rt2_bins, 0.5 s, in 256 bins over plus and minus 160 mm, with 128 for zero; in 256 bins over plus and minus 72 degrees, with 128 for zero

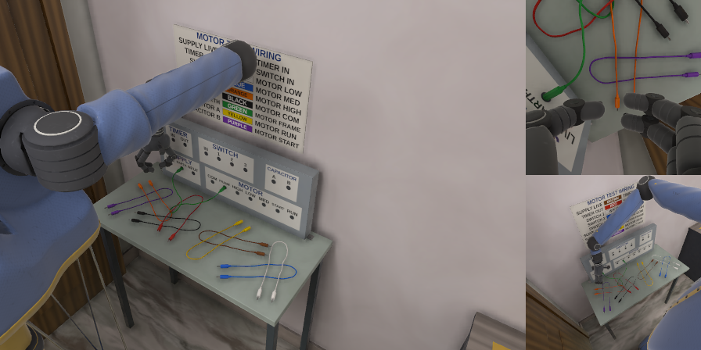R 711 77 122, 1 13 -99, -76 64 8, 22, tips 0 -23 158, 15 22 160, -15 21 160. Camera -417 -861 1178, 73 30 -61, 41 -91 3

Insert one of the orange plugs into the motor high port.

0 136 159 71 128 130 142 218 128 128 128 128 128 128 128 128 128
